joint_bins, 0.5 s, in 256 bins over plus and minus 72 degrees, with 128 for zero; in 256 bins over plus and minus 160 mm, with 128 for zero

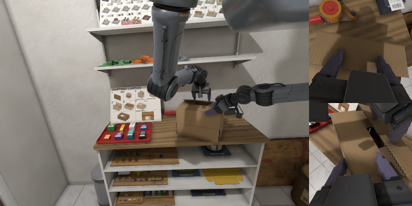R joints 11 20 -56 91 1 -29 7, 480 38 201, 63 51 -58, 74 -61 27, 72. L joints 22 11 -32 80 -28 -56 39, 595 61 231, 50 -22 -84, -40 -92 0, 81. Torso joints 743. Base. Camera -328 284 545, 94 9 -34, 7 -100 -7

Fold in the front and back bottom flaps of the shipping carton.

127 129 128 131 128 126 128 193 128 127 128 126 128 129 127 220 128 128 128 128
